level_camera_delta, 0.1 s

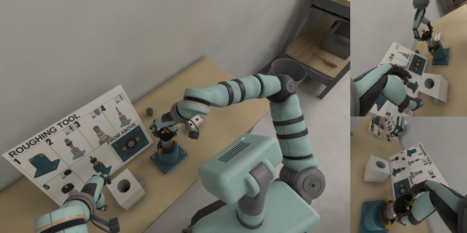R -51 611 334, 0 100 0, -99 0 10, 43, tips 13 10 104, 20 66 105, 5 67 105. L -206 569 127, 0 100 0, 13 0 -99, 52, tips 13 -7 104, 20 -71 105, 6 -71 106. Camera 816, -2 83 55, 100 3 0

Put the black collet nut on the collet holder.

R500503499500500500485t500513498i499494499m500493498 L500500500500500500501t500500500i500500500m500500500
